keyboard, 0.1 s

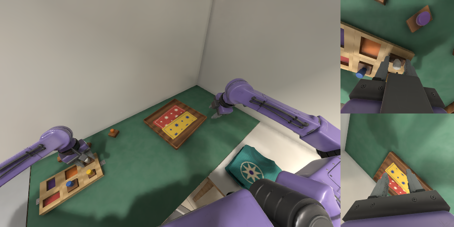R 234 433 435, -8 91 40, 9 41 -91, 49. L -420 575 231, 0 100 0, 63 0 77, 43. Base. Camera 618, 0 72 70, 100 0 0

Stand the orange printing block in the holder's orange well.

L> r11 w3 e1 z5
